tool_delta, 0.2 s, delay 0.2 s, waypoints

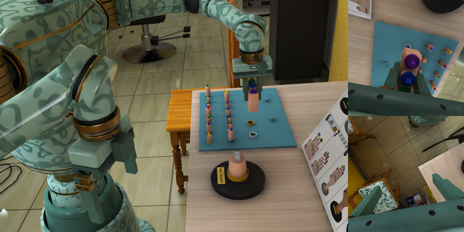R -145 419 464, 0 100 0, 36 0 93, 110. L 182 567 1000, 2 100 0, -100 2 7, 28. Base. Camera 1463, -6 52 85, 99 11 0

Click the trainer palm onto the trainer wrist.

R500500500500500500500 L547517491500501500472 B500500500
